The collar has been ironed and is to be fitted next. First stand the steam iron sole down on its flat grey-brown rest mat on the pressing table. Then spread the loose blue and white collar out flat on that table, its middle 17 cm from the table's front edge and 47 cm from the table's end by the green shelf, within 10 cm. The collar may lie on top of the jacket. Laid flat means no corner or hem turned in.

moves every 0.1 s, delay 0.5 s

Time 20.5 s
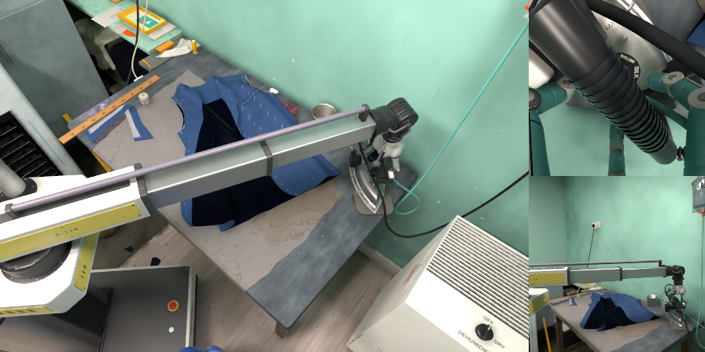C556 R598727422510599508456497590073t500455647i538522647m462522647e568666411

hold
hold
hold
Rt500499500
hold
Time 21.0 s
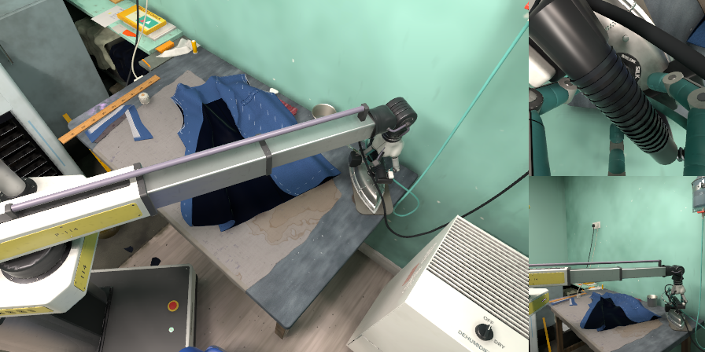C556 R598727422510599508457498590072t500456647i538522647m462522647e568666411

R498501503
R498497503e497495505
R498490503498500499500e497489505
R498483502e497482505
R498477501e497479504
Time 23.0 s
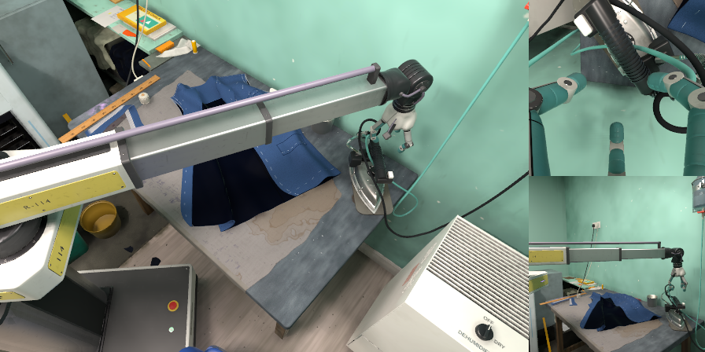C556 R597695423512599506457499590073t500456647i539523647m462522647e567634413

hold
hold
hold
hold
hold
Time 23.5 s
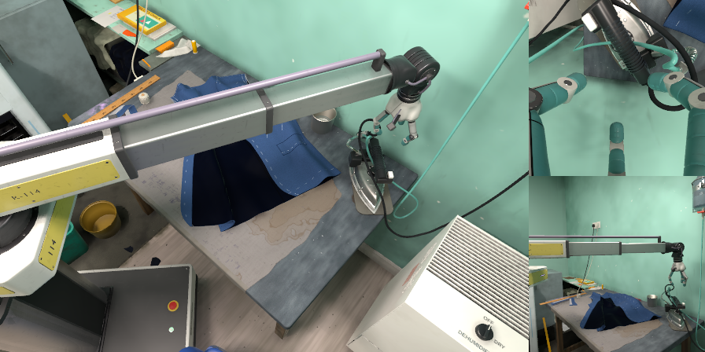C556 R597689423511599506457499590073t500456647i539523647m462522647e567628413

R487502503500499500500t500501500i499500500m501500500
R473502506500497500500t500504500i496498500m504498500
R457501510499494500500t500508500i493496500m507496500
R446501513499493501500t500510500i491494500m509495500
R441501514499493501500t500511500i490494500m510494500
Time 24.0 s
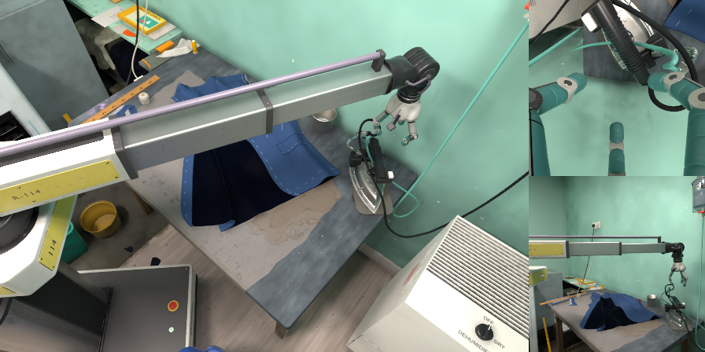C556 R597689423511599506457499590073t500456647i539523647m462522647e567628413

R441501514498493501500t500511500i490494500m510494500
R442501514498492501500t500503499i496498499m504498499
R442502515499492501500t500513495i483490493m517490493
R441502514499493501500t500502500i498499500m502499500
R441501513499493501500t500502501i498499501m501499501
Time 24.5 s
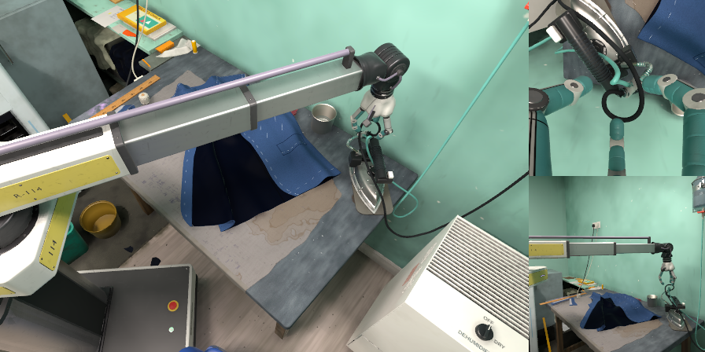C556 R574689429510599506448500585053t500466647i531518647m470517647e544628417

R442502514499492500500t500501501i497498500m503498500
R442502514499492500500t500515494i481489490m519489490
R441501514499493501500t500501500i499500500m501500500
R441501514499493502500t500496502i506504503m493504503
R442502514499492501500i512507506
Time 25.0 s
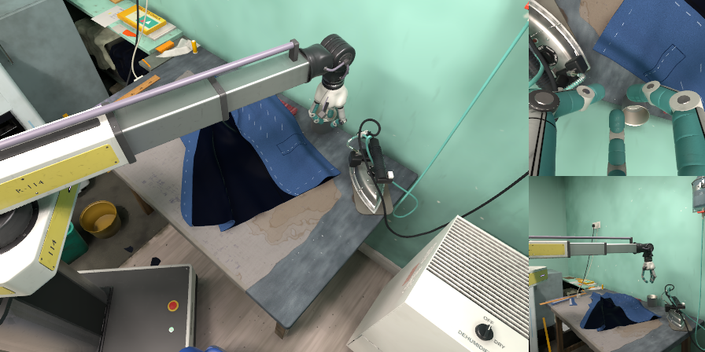C556 R541689436508600504436502577032t500475646i520512645m480512645e514628423

R442502514499492501500m493504503
R441501514500493501500
R441501514500493501500
R441501514499492501500
R442502514499492501500
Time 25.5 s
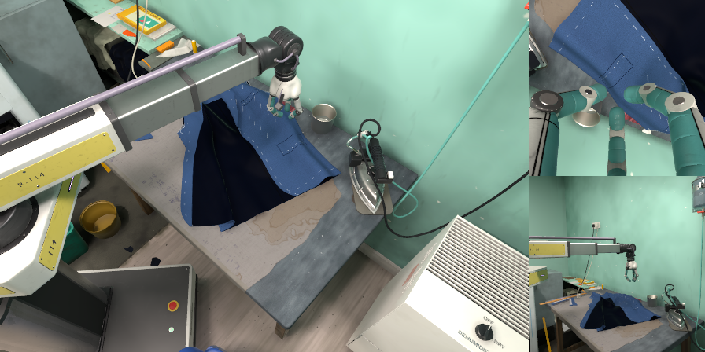C556 R509689444507600503426503567029t500476646i519511646m481511646e484628428

R442502514499493501500
R442502514499493502500
R441502514500492502500
R441502514500492501500
R441502514499493501500
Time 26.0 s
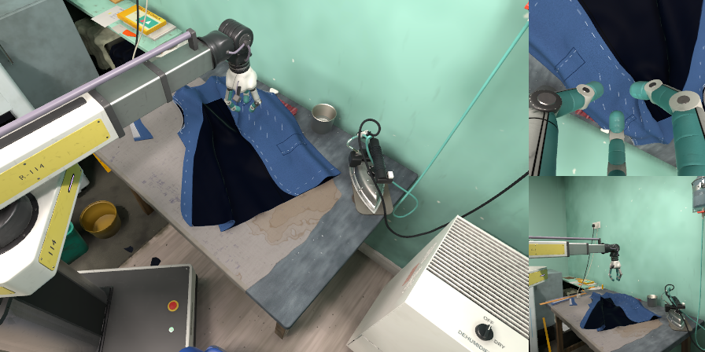C556 R477689452506600502417503555033t500475647i521512646m478512647e455628433

R442502514499493501500
R442502514500492501500
R442501514500492502500
R442501514500493502500
R442501515500493501500
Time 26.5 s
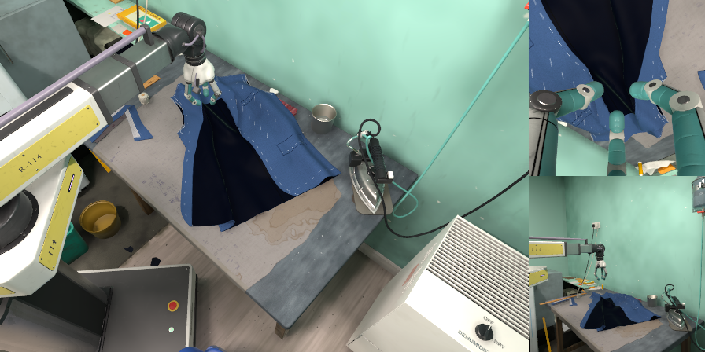C556 R444689459504600501410503543033t500475647i521512646m478512647e428628438

R441501514499492501500
R441501514499492502500
R441502514500493502500
R444502514500493501500
R454502511500494501500
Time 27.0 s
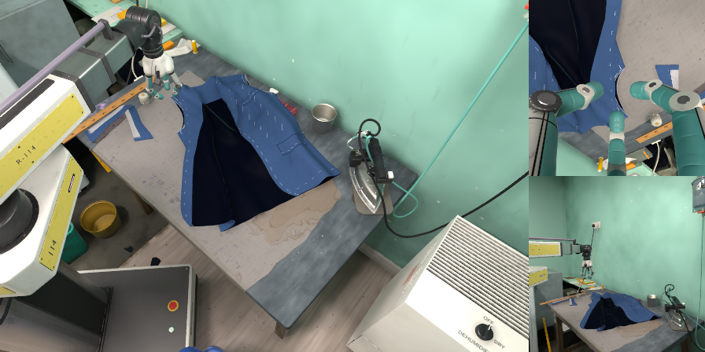C556 R412689467503600501405502530033t500475647i521512646m478512647e401628444

R467501508500496502500
R483501504500498501500
hold
hold
hold
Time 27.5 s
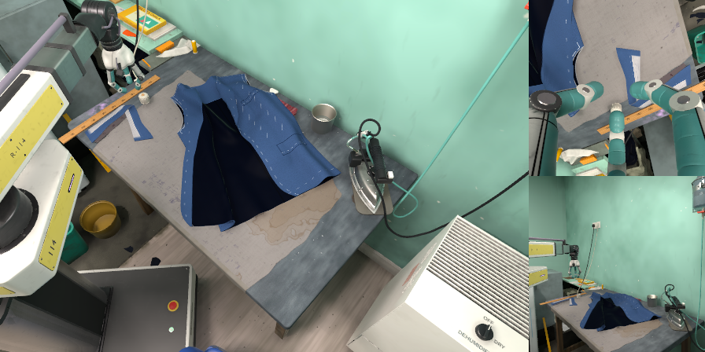C556 R382689474501600500401501517033t500475647i521512646m478512647e377628450

R501503500
R500506500e501505500
R500511500e501509500
R500516500e500514500
R500520500e501519500
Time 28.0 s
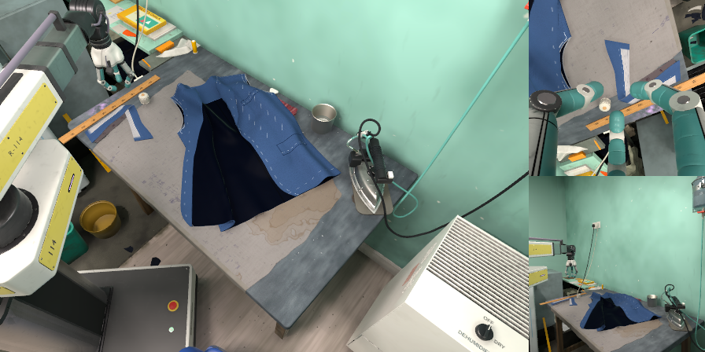C556 R378689475500600500401500515033t500475647i521512646m478512647e373628451

R500524500e501520500
R500528499e501522500
R500531499e501522500
R500531500e501522500
R500530500e501522501
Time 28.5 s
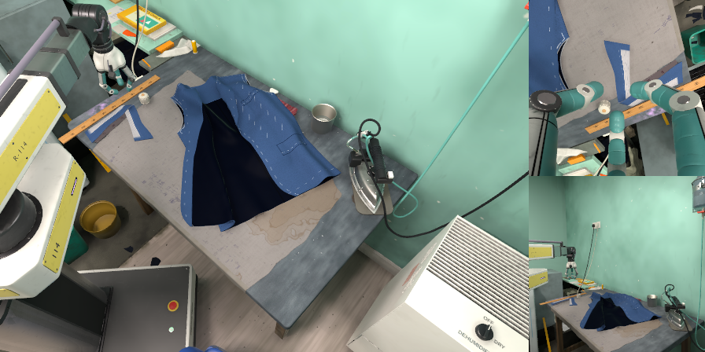C556 R378695475500600500401500515033t500475647i521512646m478512647e374634451

R500529500e500522500
R500530500e500522500
R500530500e500522500
R500530500e501522500
R500530500e501522500
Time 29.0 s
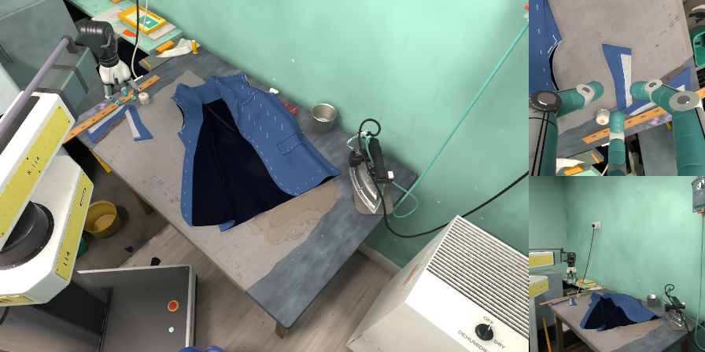C556 R378708475500600500401500515033t500475647i521512646m478512647e374646451

R500530500e501522500
R500529500e500522500
R500530500e500522500
R500530500e500522500
R500530500e501522500
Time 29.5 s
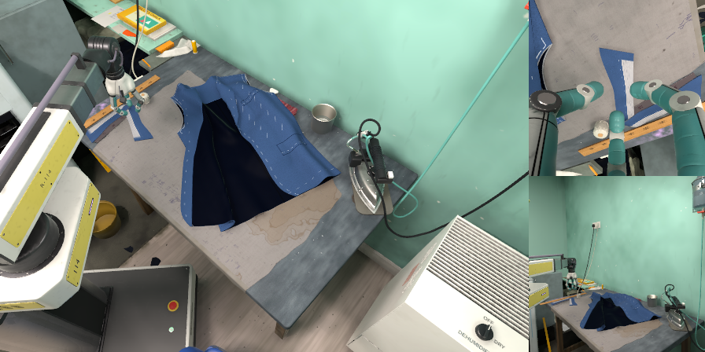C556 R378720475500600500401500515033t500475647i521512646m478512647e374659451

R500530500e501522500
R500530499e501522500
R500529499e500522500
R500530500e500522500
R500528500e500522501
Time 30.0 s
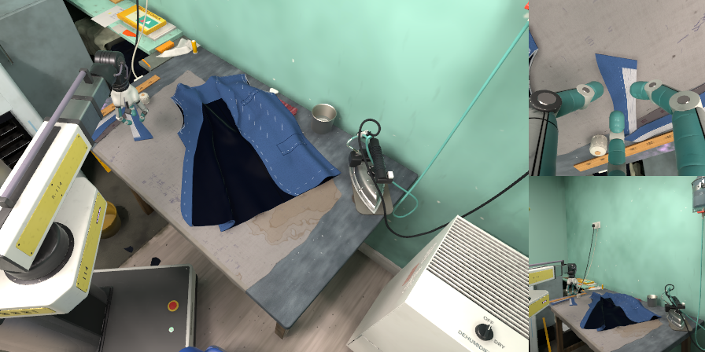C556 R378733475500600500401500515033t500475647i521512646m478512647e374671451

R500525500e500522500
R500520500e500518500
R500512500e501511500
hold
hold
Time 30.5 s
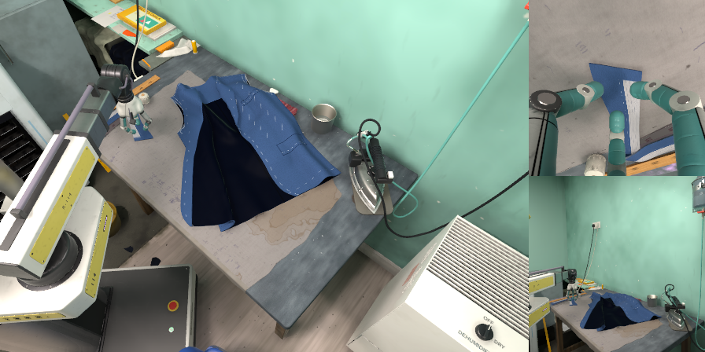C556 R378745475500600500401500515033t500475647i521512646m478512647e374684451

R500501500
hold
hold
R500502500
R500503500
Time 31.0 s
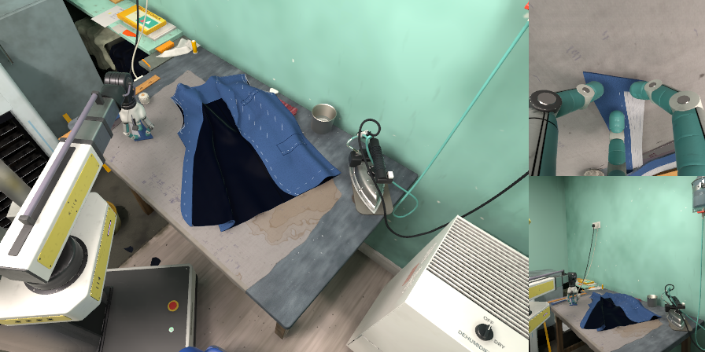C556 R378750475500600500401500515033t500475647i521512646m478512647e374689451

R500504500
R500504500
R500505500
R500505500
R500505500
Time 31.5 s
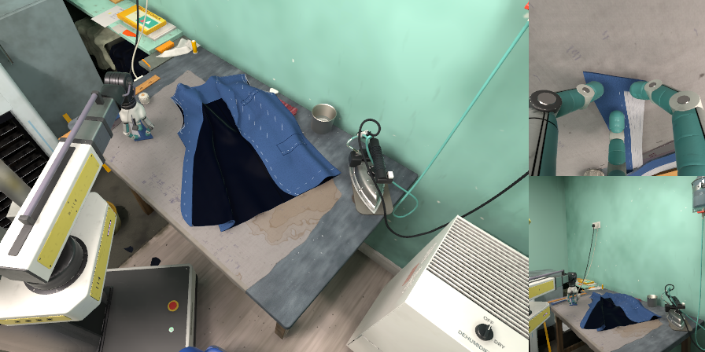C556 R378751475500600500401500515033t500475647i521512646m478512647e374689451

R500505500
R500505500
hold
R500501500
hold
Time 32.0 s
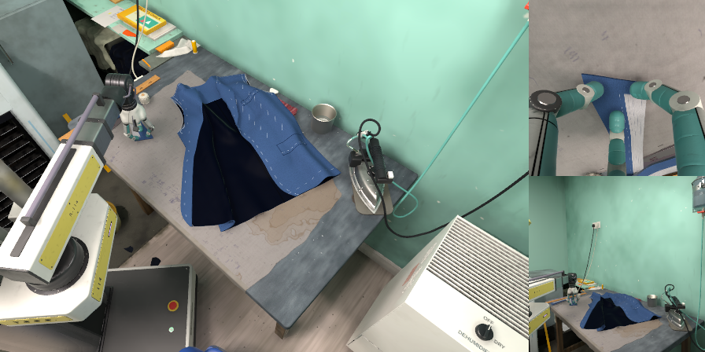C556 R378752475500600500401500515033t500475647i521512646m478512647e374691451

Ri501500501
R500502500
hold
Rt500502500i499499500m502500500
Rt500505500i496498500m504498500
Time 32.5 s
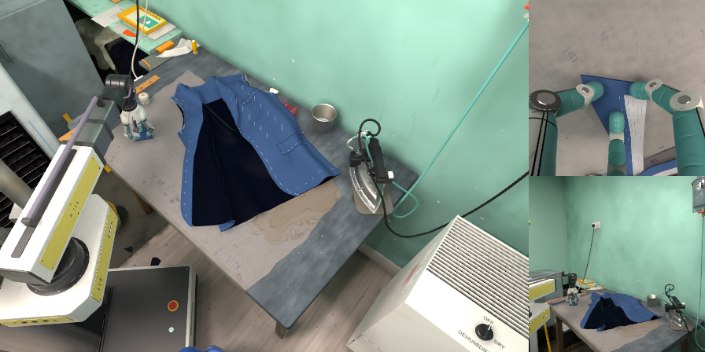C556 R378753475500600500401500515034t500475646i521512646m478512646e373692451

hold
Rt500501500
Rt500499500i496498500m499501500
Ri496498500m499501500
Ri496498500
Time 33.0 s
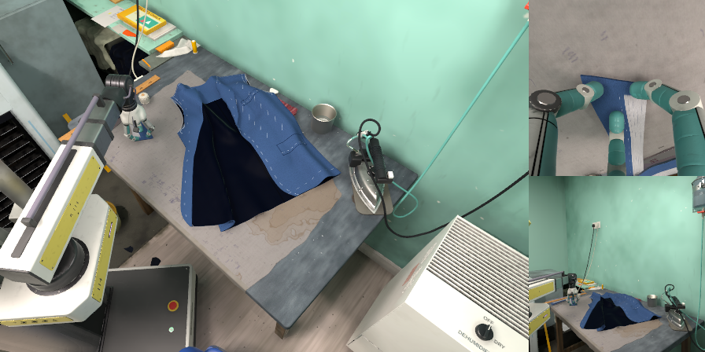C556 R378753475500600500401500515033t500475647i521512646m479512646e373692451

Rt500501500i499500500m501500500
Rt500505499i495497498m505498499
Rt500508497i492495496m509495497
Rt500509497i490494495m511494496
Rt500507497i492495496m509495496
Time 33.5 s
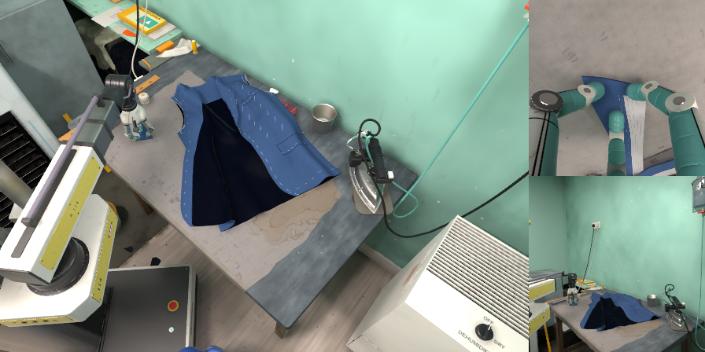C556 R378753475500600500401500515029t500476647i518510646m479511646e373692451

Rt500505499i495497498m506497498
Ri497498499
Rt500503500m502499500
Rt500503499i497498499m502499499
R500501500t500503499m503498499
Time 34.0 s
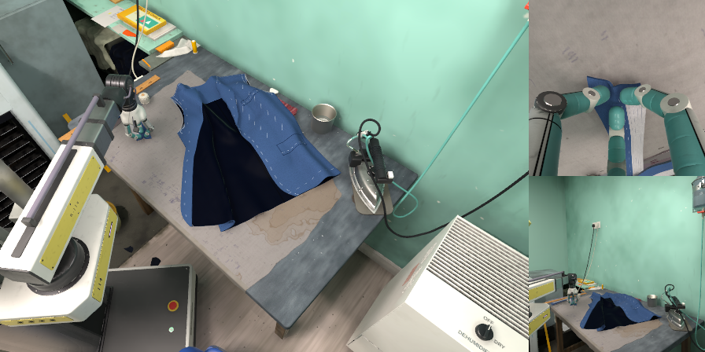C556 R378753475500600500401500515009t500485644i509505642m489506643e373692451

R500498500t500503499i497498499e500497500
R500494500e500493500
R500489500i496498499e500488500
R500485500t500504499i496497499m502499500e500484500
R500481500e500480500
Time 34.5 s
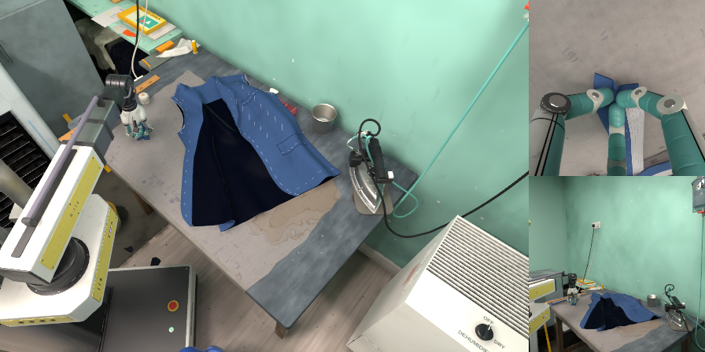C556 R378753475500600500401500515004t500487644i507504642m492505642e373692451

R500478500i496497498e500479500
R500474500t500505498i495496498m503499499e500478500
R500472500e500478500
R500473500e500478500
R500473500t500506498i494496497m503499499e500478499
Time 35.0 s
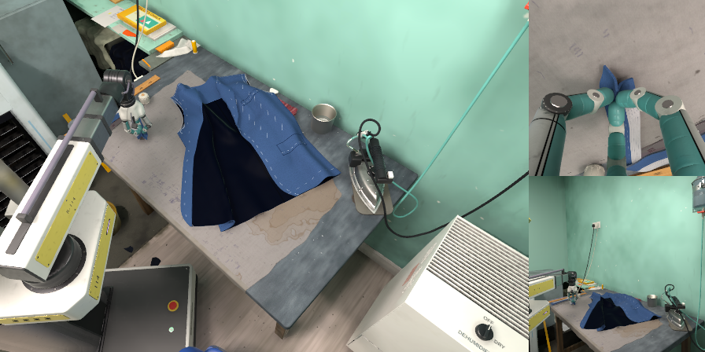C556 R378746475500600500401500515002t500488645i506504643m493504642e373685451

R500473499e500478499
R500472499m504498498e500478499
R500472500t500506497i493495496e500478500
R500472500e500478500
R500472500t500507497e500478500
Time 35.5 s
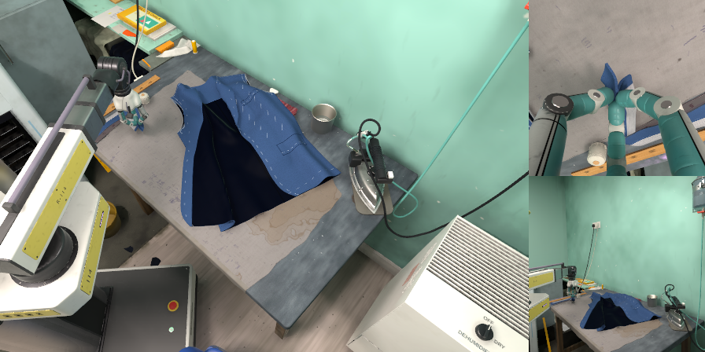C556 R378733475500600500401500515002t500488645i506504644m493503643e373672451

R500472500m504499498e500478500
R500472500e500478500
R500473500m505499498e500478500
R500473500e500478500
R501473500e500478500
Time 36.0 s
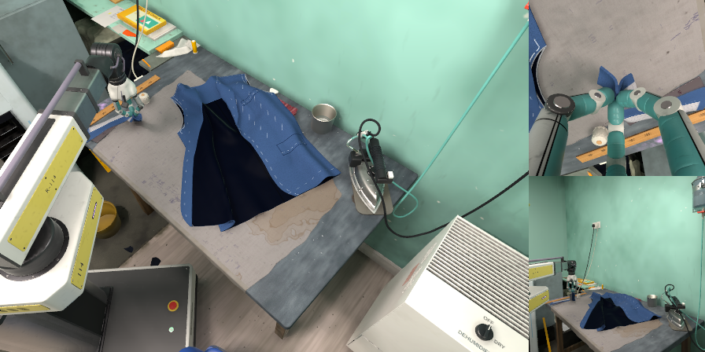C556 R378721475500600500401500515001t500488645i506505644m494502643e373659451

R501473500e500478500
R500472500e500478500
R500472500e500478500
R500473500e500478499
R500473499e500478499
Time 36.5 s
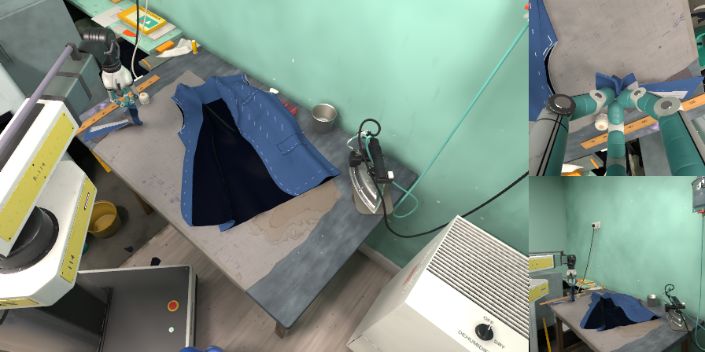C556 R378708475500600500401500515001t500489646i506505644m494502643e373647451

R500473499e500478499
R500473500e500478500
R500476500e500478500
R500480500e500479500
R500486500e500485500
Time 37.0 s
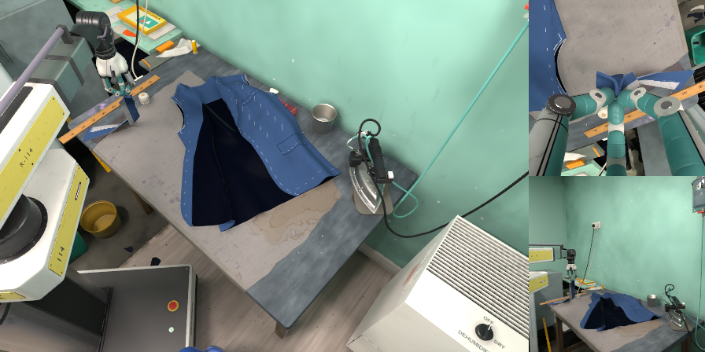C556 R378696475500600500401500515001t500489646i506505644m494502643e374634451

R500494500e500492500
hold
R500501500
hold
hold
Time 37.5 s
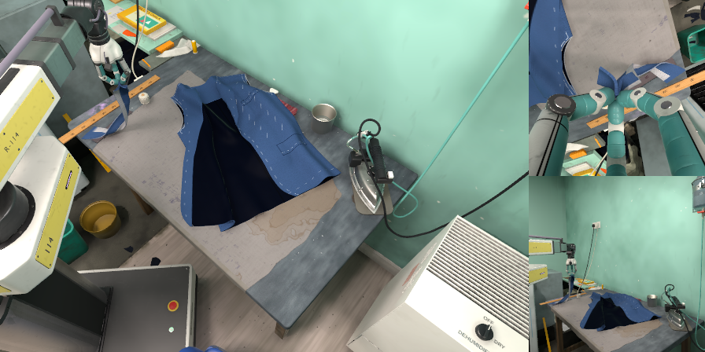C556 R378684475500600500401500515001t500489646i506505644m494502643e374623451

hold
hold
hold
hold
hold
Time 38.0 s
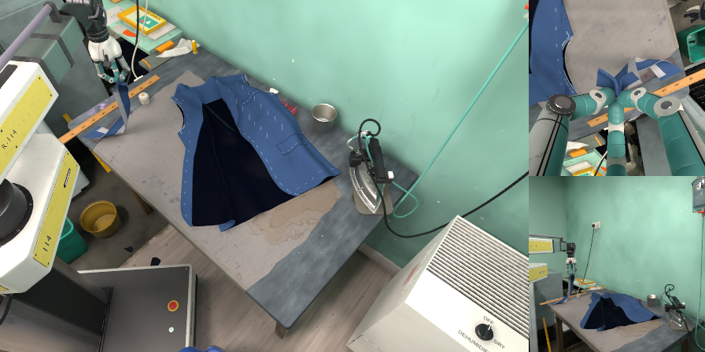C556 R378684475500600500401500515001t500489646i506505644m494502643e374623451

hold
hold
hold
hold
R496501502503496503500
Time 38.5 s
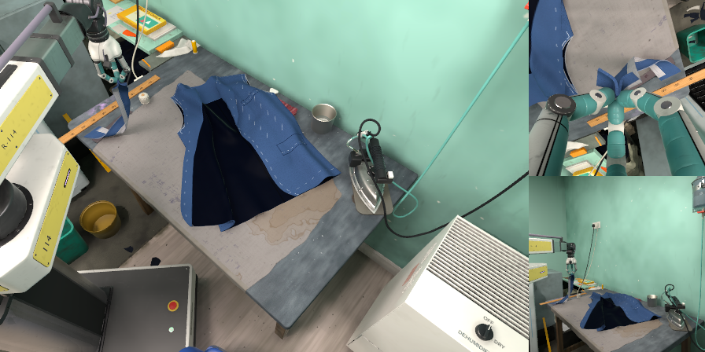C556 R378684475500600500401500515001t500489646i506505644m494502643e374623451

R491501506507492507500
R487499509511487511500
R484496511515482513500
R483492512517480513500
R483489512518482513500i493494496
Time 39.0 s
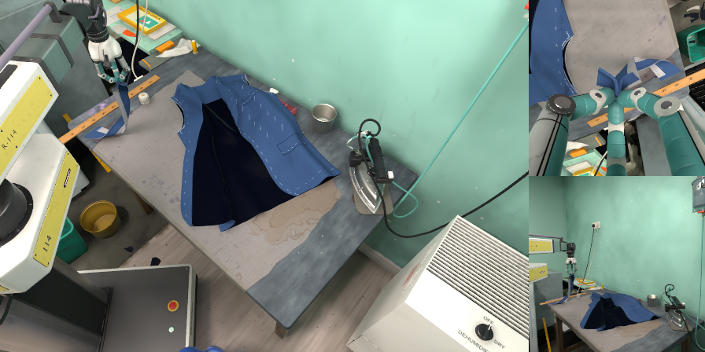C556 R377684476499600502401498513001t500489646i506505644m494502643e374623451

R482485513518488514500
R482482513517495515500
R482479513515498516500
R483476513514500516500
R483472513514500516500m505498498
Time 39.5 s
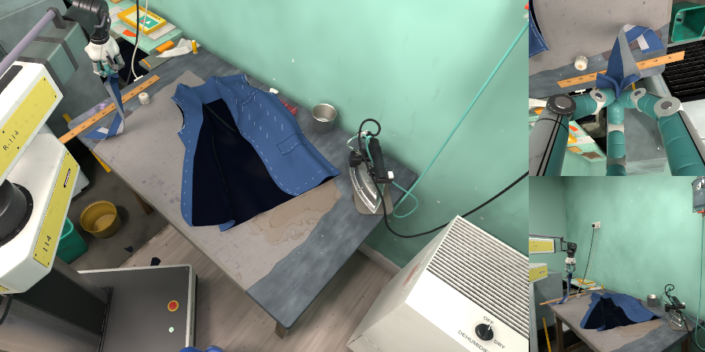C556 R368680483473593524405478479001t500489645i506506644m494502643e379623444

R482469512514500516500
R482467513515500517500
R482467513514500516500t500507497
R485472511511500513500
R489478507508500510500
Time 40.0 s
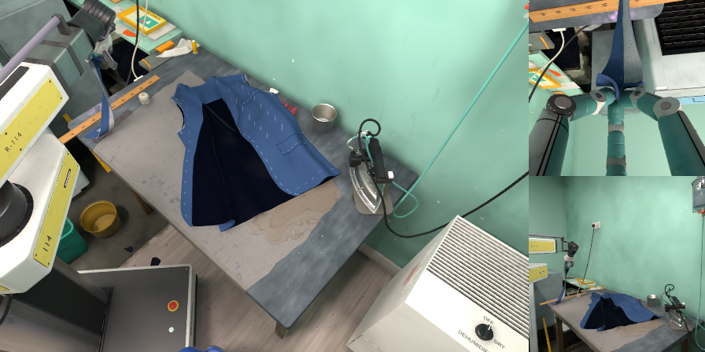C556 R357666490447571546415460465001t500489645i506506645m494502643e383623438

R495488504505500505500i492493495
R499496501
hold
hold
hold
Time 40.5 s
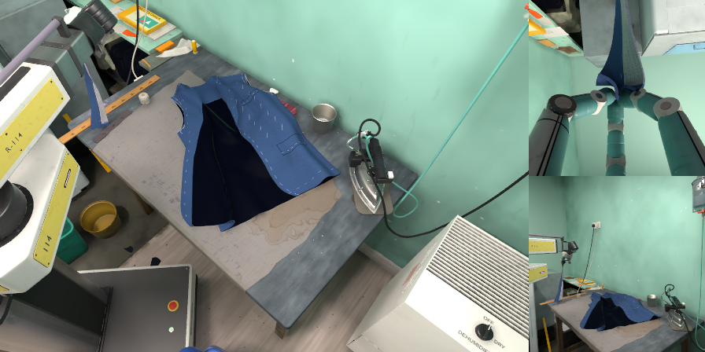C556 R349650497432544559427448455001t500489646i506506645m494502643e384623437

hold
hold
hold
hold
hold
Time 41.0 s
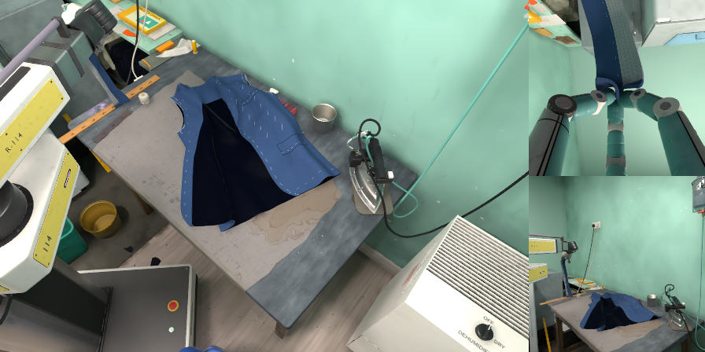C556 R348648497432542560428448454001t500489646i505506645m494502643e384623437

hold
hold
hold
hold
hold
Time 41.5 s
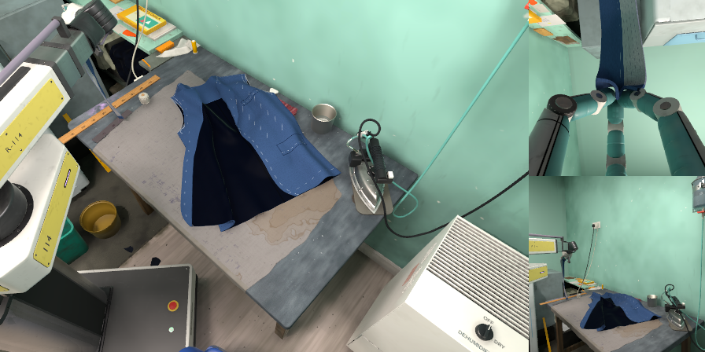C556 R348648497432542560428448454001t500489646i505506645m494502643e384623437

hold
hold
hold
hold
hold
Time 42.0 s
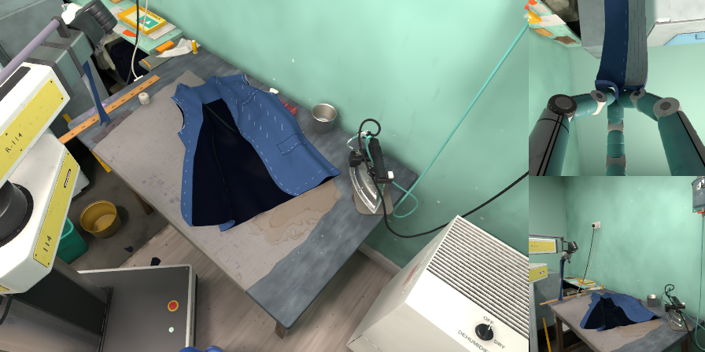C556 R348648497432542560428448454001t500489646i505506645m494502643e384623437

hold
hold
hold
hold
hold
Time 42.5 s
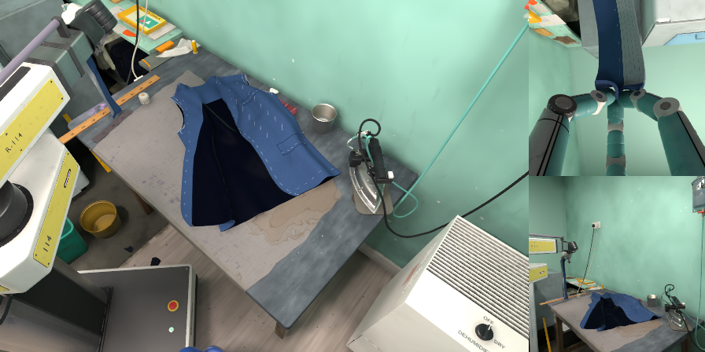C556 R348648497432542560428448454001t500489646i505506645m494502643e384623437

hold
hold
hold
hold
hold
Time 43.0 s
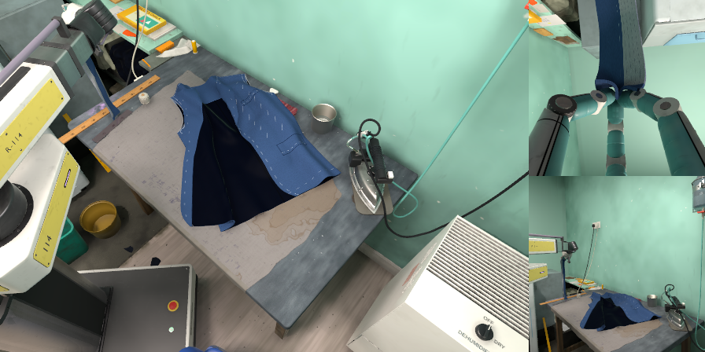C556 R348648497432542560428448454001t500489646i505506645m494502643e384623437

hold
hold
hold
hold
hold
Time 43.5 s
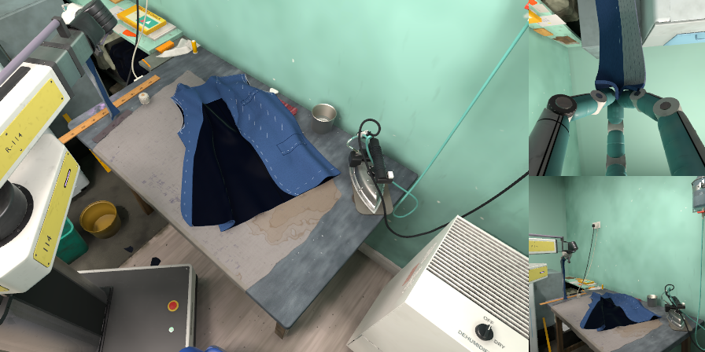C556 R348648497432542560428448454001t500489646i505506645m494502643e384623437

hold
hold
R507507493497500498500
R516514486495500495500
R526521478493500491500
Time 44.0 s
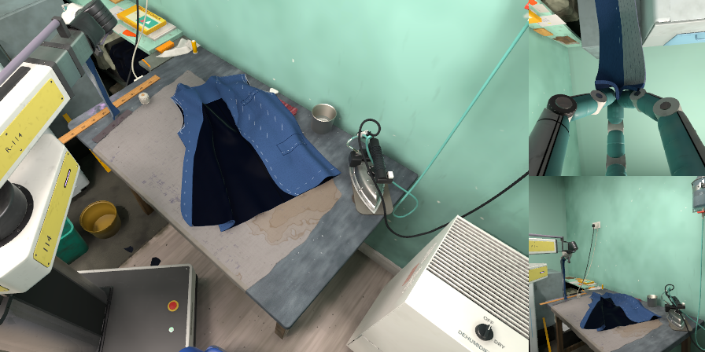C556 R348648497432542560428448454001t500489646i505506645m494502643e384623437

R532526472491500489500
R534526469490500489500
R535525469490500489500
R535523470490500489500
R534520471491500491500
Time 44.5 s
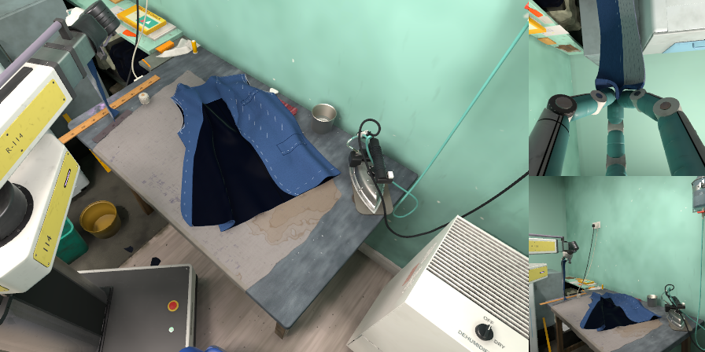C556 R355654492435551557424451457001t500489646i505506645m494502643e387623433

R527514476494500493500
R519509483497500496500
R510505491498500498500
hold
hold
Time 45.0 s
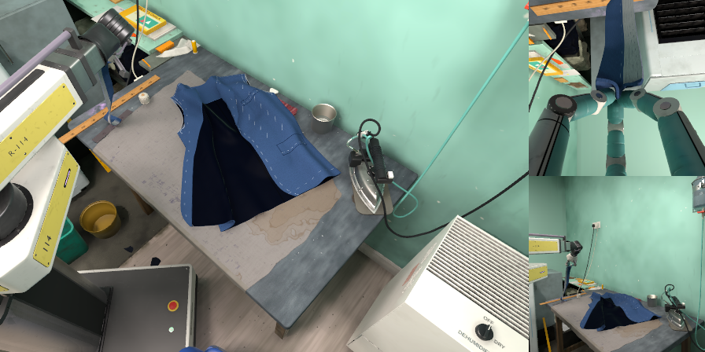C556 R374666475447571546416459465001t500489646i505506645m494502643e397623424

hold
hold
hold
R500504500
R500510499e500508499
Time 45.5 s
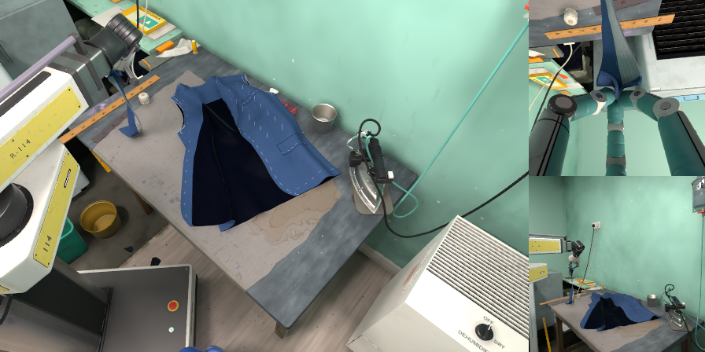C556 R379668470449574544414461467001t500489646i505506645m494502643e400623421

R500518499e500516499
R500524500e499521500
R500529500e498522502
R500530500e498522502
R500528500e499522501
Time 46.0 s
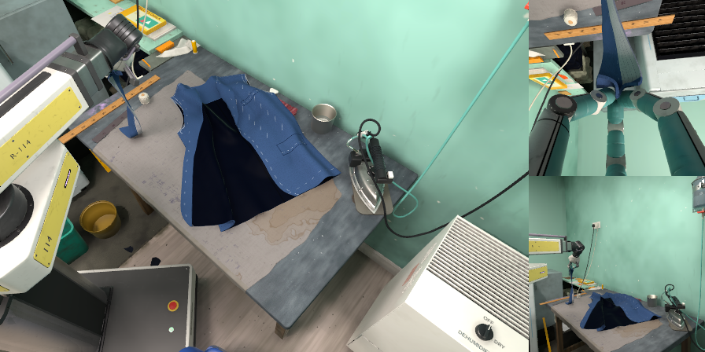C556 R379670470450574544414461467001t500489646i505506645m494502643e400624421

R500527500e499522500
R500527500e499522500
R500527500e499522500
R500527500e500522500
R500525500e500522499
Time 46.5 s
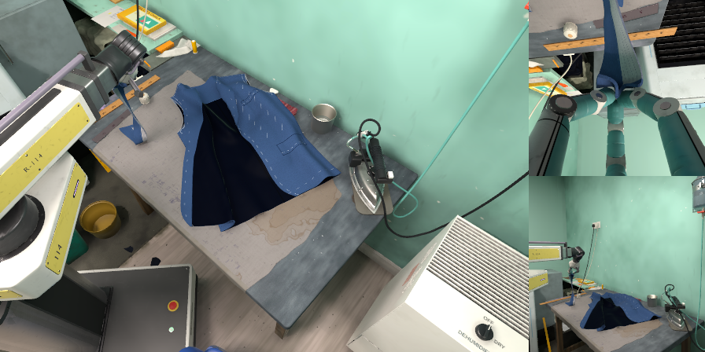C556 R379683470451576543413462467001t500489646i505506645m494502643e399637421

R500520500e502522498
R500513500e501514498
hold
hold
hold
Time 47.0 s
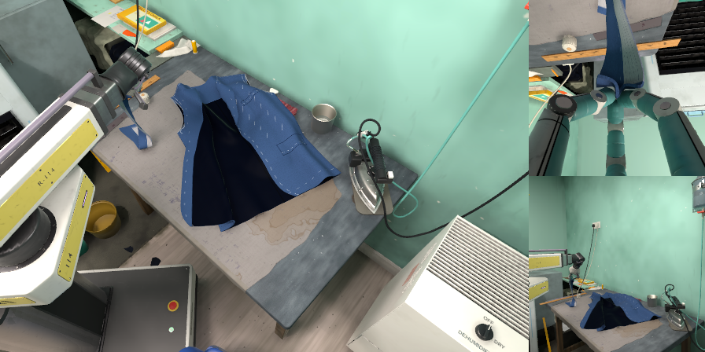C556 R379695470450575543414462467001t500489646i505506645m494502643e399649421

hold
hold
hold
R509505492498500498500
R520509482496500495500
